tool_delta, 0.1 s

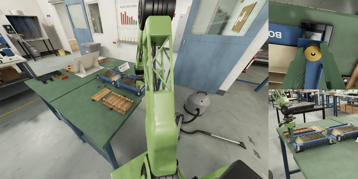R 48 575 746, 0 100 0, -15 0 -99, 25. Base. Camera 628, 0 60 80, 100 0 0

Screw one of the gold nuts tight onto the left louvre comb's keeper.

R501500500500500542475 B500500500
